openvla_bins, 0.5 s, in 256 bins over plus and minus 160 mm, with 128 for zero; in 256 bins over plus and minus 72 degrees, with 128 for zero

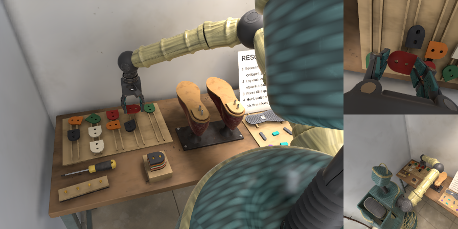R -174 -36 1139, -3 73 68, -98 11 -16, 63. Base. Camera 822, 3 -74 -67

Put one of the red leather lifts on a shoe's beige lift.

180 81 72 127 150 148 130 128 128 128
